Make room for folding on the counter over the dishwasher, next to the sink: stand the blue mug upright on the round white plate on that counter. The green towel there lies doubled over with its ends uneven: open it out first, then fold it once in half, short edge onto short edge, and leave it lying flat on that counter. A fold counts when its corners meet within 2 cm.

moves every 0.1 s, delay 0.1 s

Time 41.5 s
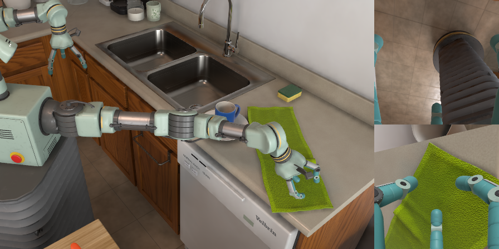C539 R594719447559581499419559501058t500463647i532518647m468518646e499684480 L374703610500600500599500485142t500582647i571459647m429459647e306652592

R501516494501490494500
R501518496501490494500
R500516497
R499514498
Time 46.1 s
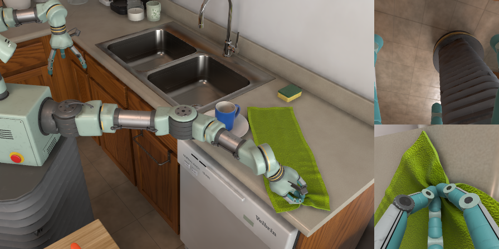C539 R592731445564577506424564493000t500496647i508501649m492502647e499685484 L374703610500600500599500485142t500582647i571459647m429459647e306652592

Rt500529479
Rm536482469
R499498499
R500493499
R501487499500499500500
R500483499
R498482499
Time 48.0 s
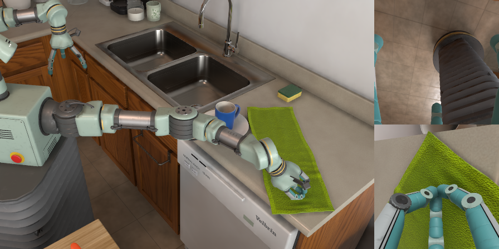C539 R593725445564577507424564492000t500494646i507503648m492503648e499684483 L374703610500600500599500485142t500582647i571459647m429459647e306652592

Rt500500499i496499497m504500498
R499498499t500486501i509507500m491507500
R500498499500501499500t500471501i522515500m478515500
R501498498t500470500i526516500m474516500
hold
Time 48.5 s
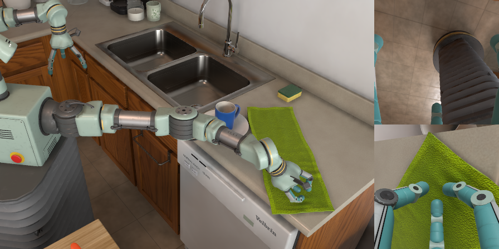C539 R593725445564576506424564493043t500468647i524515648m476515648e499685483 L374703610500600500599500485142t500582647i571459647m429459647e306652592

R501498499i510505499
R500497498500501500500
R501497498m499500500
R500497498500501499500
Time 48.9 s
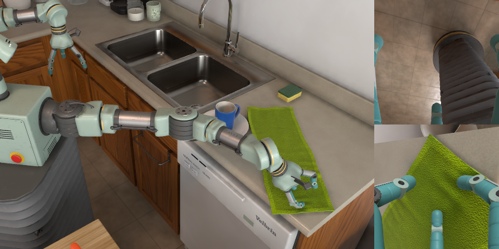C539 R594724445564576506424564493063t500460647i534520647m466520647e499685482 L374703610500600500599500485142t500582647i571459647m429459647e306652592

R501498499500501499500t500501500i499499500m501499499
R500498499
R501498499
R500498498500501500500
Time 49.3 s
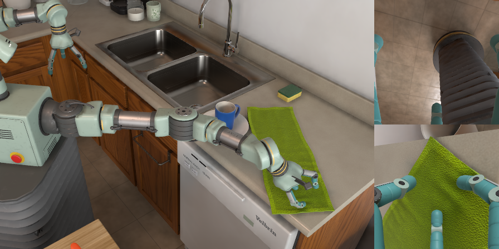C539 R595724445565576505424565494061t500461647i533519647m467519646e499685482 L374703610500600500599500485142t500582647i571459647m429459647e306652592

R500498498
R500497498500501499500
R500497498500501499500
R501497498
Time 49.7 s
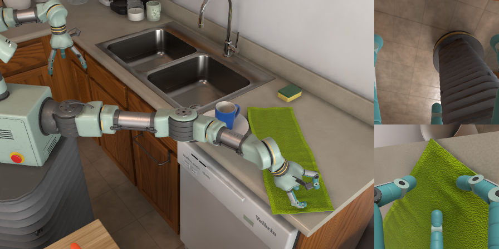C539 R595724444565576505425565494061t500461647i533519647m467519646e499685481 L374703610500600500599500485142t500582647i571459647m429459647e306652592

R501498499500501499500
R500499498
R499502499
R499505500
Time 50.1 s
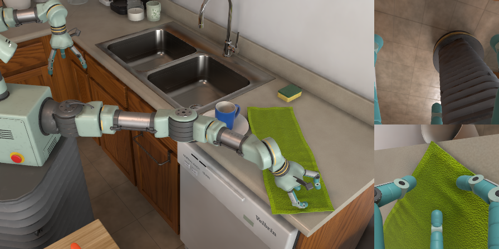C539 R596724444566575504425566495061t500461647i533519647m467519646e499685481 L374703610500600500599500485142t500582647i571459647m429459647e306652592

R499507500
R498507500
R498507499
R498505499
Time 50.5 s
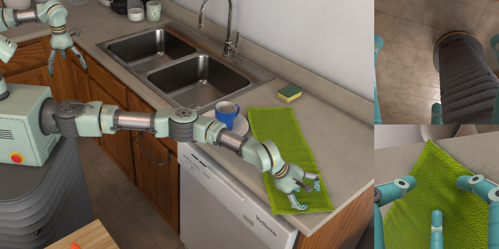C539 R596727444566575504425566495061t500461647i533519647m467519646e499685481 L374703610500600500599500485142t500582647i571459647m429459647e306652592

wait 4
Ri501501500m499501501
hold
hold
R499500499
hold
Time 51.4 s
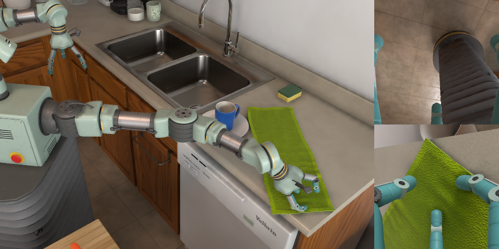C539 R596728444566575504425566495060t500461647i533518647m467518647e499685481 L374703610500600500599500485142t500582647i571459647m429459647e306652592

R498500500t500502499i497499499m503499499
R498500501t500508498i490495497m510495497
R497501502t500504500i496499500m504499500
R497500502t500500501
R496499503t500506499i492495498m508496498
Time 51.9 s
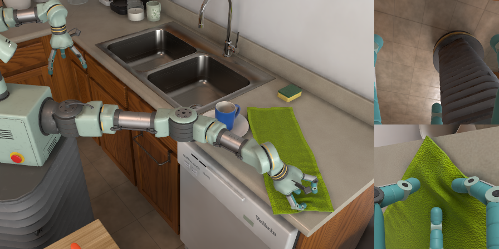C539 R596729444566575504425566495049t500466646i528516646m473515646e499685482 L374703610500600500599500485142t500582647i571459647m429459647e306652592

R497499503t500502501i499500501m501500501
R497500503t500504500i498499501m502500501
R497500502t500500501i500501501
R496500502t500509498i489494497m510494497
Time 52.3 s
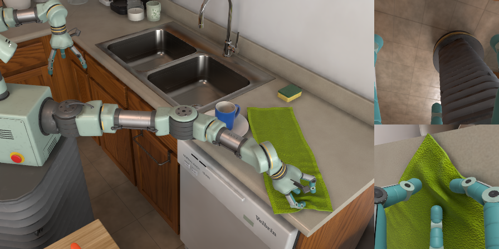C539 R595729446566575504425566495041t500470646i525513646m476514646e499685484 L374703610500600500599500485142t500582647i571459647m429459647e306652592

R497500503t500502501i498500501m501500501
R497500503t500504500i498499501m502499501
R497500503t500501500i499500500m501500500
R496500503t500510496i488494495m511494495
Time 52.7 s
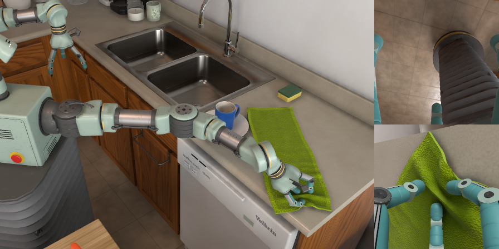C539 R595729447566575504425566495031t500475646i520511646m481511646e499685486 L374703610500600500599500485142t500582647i571459647m429459647e306652592

Rt500502501i498500501m501500501
R497500502t500502501i499500502m500500502
R497499503t500501502i501501503m499501503
R496500503t500504500i498499501m502499501
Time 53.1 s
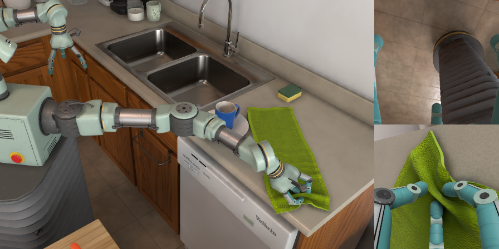C539 R594730448566575504425566495022t500479646i516508646m484509646e499685488 L374703610500600500599500485142t500582647i571459647m429459647e306652592

R497500503t500504500m502499501
R497501502t500505500i496499500m503499501
R497500502t500504500
R497500502t500504500i496499500m504499500
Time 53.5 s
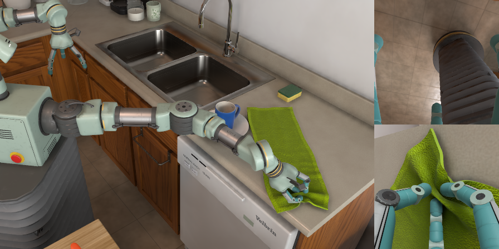C539 R593730449566575504425566495013t500485646i513506646m488506646e500684490 L374703610500600500599500485142t500582647i571459647m429459647e306652592

R497501501t500505500
Ri496499500m504499500
Rt500505500i495499500m504499500
R498500499t500505500m505499500
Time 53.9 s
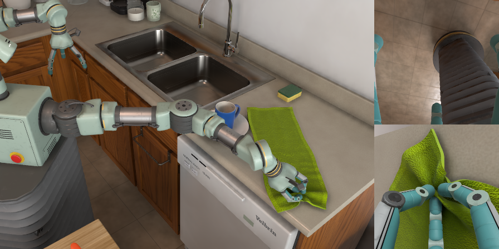C539 R593731449566575504425566495007t500489647i511503647m490504647e500684491 L374703610500600500599500485142t500582647i571459647m429459647e306652592

Rt500506500i494500500m506499500
Rt500507499i493499499m506498499
Rt500503499i492499499m502501499
R499501499t500514493i484494491m516493491
Rt500524486i472487480m528486480
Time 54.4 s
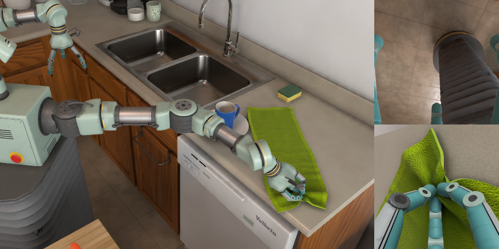C539 R593731449566575504425566495004t500491648i510502648m490503648e500684491 L374703610500600500599500485142t500582647i571459647m429459647e306652592

Rt500530479i465483469m536482469
hold
Ri467487472
Ri469489474m534481470
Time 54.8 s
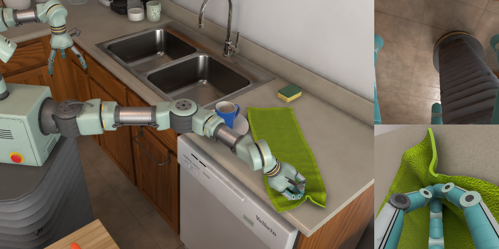C539 R593731450566575504425566495000t500493647i507497645m492504647e500684491 L374703610500600500599500485142t500582647i571459647m429459647e306652592

hold
R499498499
R500494499
R500488499
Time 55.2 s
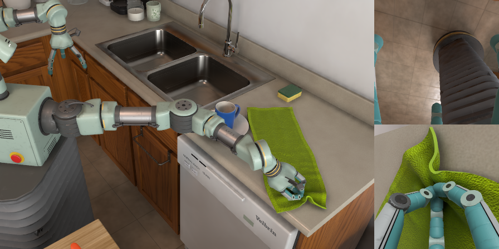C539 R593730450566575504425566495000t500494647i509497645m495503646e500684491 L374703610500600500599500485142t500582647i571459647m429459647e306652592

R499483499500501500500t500527481
R497481499
R497484500
hold
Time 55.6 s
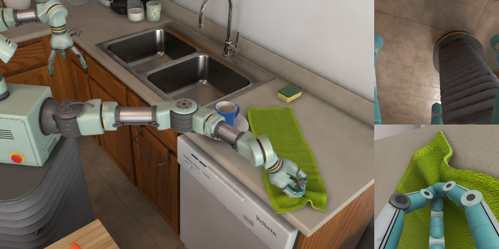C539 R593725450566575503425566496000t500494647i509497645m495503646e500684492 L374703610500600500599500485142t500582647i571459647m429459647e306652592

hold
hold
hold
hold
R498496507
